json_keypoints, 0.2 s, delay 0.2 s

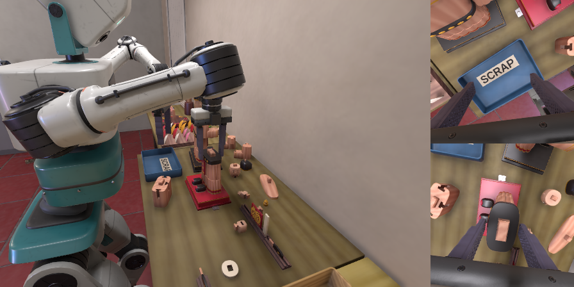R 428 -8 158, 0 0 -100, 100 3 0, 65. L 297 216 156, 0 0 -100, -39 -92 0, 110. Base. Camera 199 -684 518, 31 86 -41, 94 -33 1
{"right": {"points": [428.3, -8.3, 278.2, 385.5, -9.6, 158.2, 470.7, -6.8, 158.1]}, "left": {"points": [297.3, 215.8, 276.0, 271.4, 156.0, 156.1, 322.1, 275.7, 155.9]}, "base": [0.0, 0.0, 0.000]}

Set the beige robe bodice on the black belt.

{"right": {"points": [435.5, -31.5, 327.4, 394.0, -25.6, 207.2, 478.3, -37.6, 207.6]}, "left": {"points": [284.5, 159.8, 264.8, 258.6, 100.1, 144.9, 309.3, 219.8, 144.8]}}
